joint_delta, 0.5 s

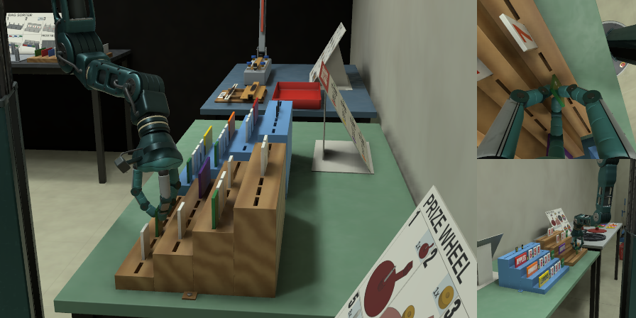R joints 61 0 87 -15 -49 -156, 234 -326 67, 0 0 -100, -18 98 0, 10, tips 0 -14 153, 10 6 151, -12 7 152. Torso joints 844. Base. Camera 143 -1437 519, 21 93 -30, 97 -22 -1

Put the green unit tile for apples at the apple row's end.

R490492562504445494490t500505497i493495496m505497497 B500500500
